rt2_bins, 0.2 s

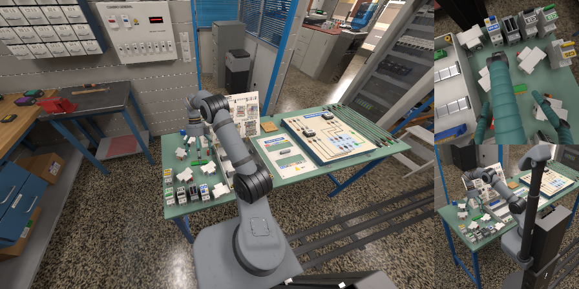R 522 84 77, -48 7 -87, -31 92 24, 128. Base. Camera 17 145 733, 65 -21 -73, -30 -95 0

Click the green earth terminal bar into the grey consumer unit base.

0 127 133 123 128 131 127 0 128 128 128
